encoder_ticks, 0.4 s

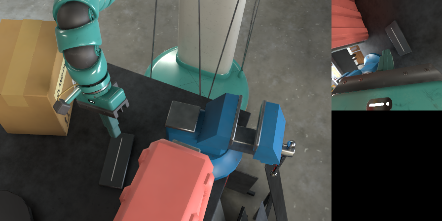R joints -35 19 22 18 46 -37 -146, 752 37 142, 23 33 -91, -12 -92 -37, 0. Torso joints 783. Camera 1091 314 973, -45 -20 -87, -39 92 -1
1653,2261,2299,2249,2572,1629,392,0,783

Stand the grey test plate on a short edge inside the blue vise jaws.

1664,2238,2297,2269,2577,1656,395,39,783
